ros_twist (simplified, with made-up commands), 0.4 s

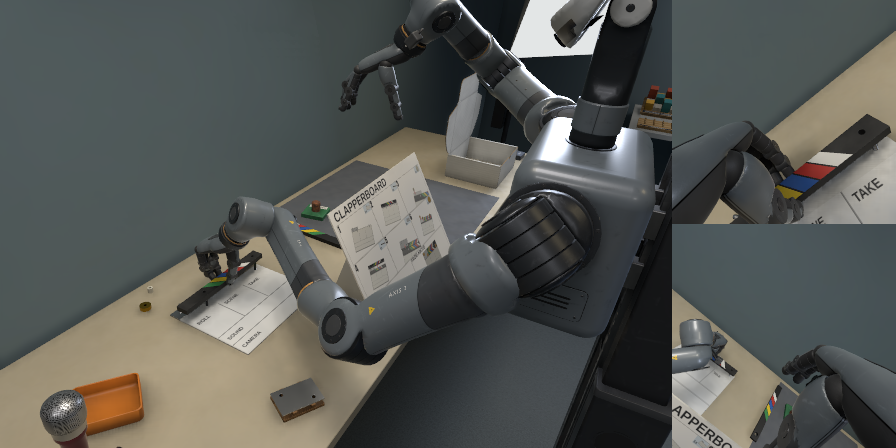R 458 -124 433, 0 0 -100, 100 0 0, 96, tips 17 -13 122, 29 106 123, 6 107 125, -18 107 121. L 708 84 51, 2 1 -100, -100 2 -2, 23, tips 17 -21 124, 25 -60 125, 6 -60 125, -14 -43 56. Base. Camera 52 779 711, 41 -77 -49, -87 -49 4

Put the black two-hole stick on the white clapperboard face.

right_twist: {linear: {x: 0.000, y: 0.000, z: 0.000}, angular: {x: 0.00, y: 0.00, z: 0.00}}
right_gripper: {position: 0.096}
right_thumb: {thumb_x: 0.000, thumb_y: 0.000, thumb_z: 0.000}
right_index: {index_x: 0.000, index_y: 0.000, index_z: 0.000}
right_middle: {middle_x: 0.000, middle_y: 0.000, middle_z: 0.000}
right_ring: {ring_x: 0.000, ring_y: 0.000, ring_z: 0.000}
left_twist: {linear: {x: -0.002, y: -0.004, z: -0.003}, angular: {x: 0.00, y: 0.00, z: -0.02}}
left_gripper: {position: 0.008}
left_thumb: {thumb_x: 0.000, thumb_y: 0.000, thumb_z: 0.000}
left_index: {index_x: 0.000, index_y: 0.000, index_z: 0.000}
left_middle: {middle_x: 0.000, middle_y: 0.000, middle_z: 0.000}
left_ring: {ring_x: 0.000, ring_y: 0.000, ring_z: 0.000}
cmd_vel: {linear: {x: 0.000, y: 0.000}, angular: {z: 0.000}}
